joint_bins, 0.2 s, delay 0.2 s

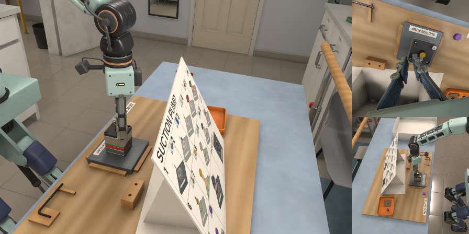R joints 7 22 4 103 -1 56 -32, 501 -29 128, 0 1 -100, -49 87 1, 14. Torso joints 280. Base. Camera 778 -587 569, -20 82 -54, 96 27 6

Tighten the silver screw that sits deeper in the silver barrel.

141 129 145 128 119 129 44 25 128 128 128 128
